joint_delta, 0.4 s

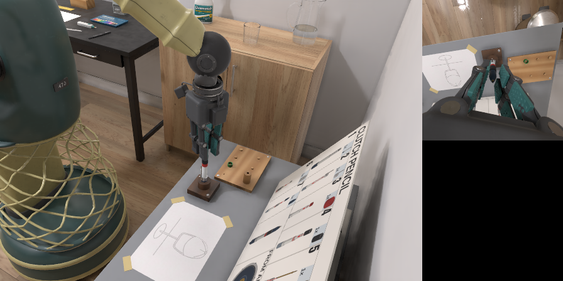R joints 148 2 14 98 -12 -52 47, 761 -120 147, 1 0 -100, 49 87 0, 20. Torso joints 458. Base. Camera 997 -677 642, -29 73 -62, 91 40 4

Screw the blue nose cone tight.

R470589593501348467145500 B500500500
